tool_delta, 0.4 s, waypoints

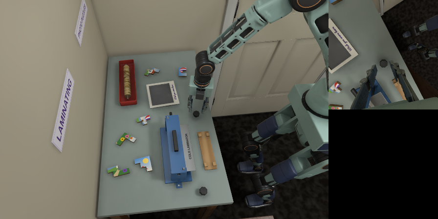R 131 860 614, -1 100 0, 99 1 -16, 46. Base. Camera 925, -2 82 58, 100 2 0

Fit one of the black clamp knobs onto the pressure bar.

R501501535500500500500 B500500500
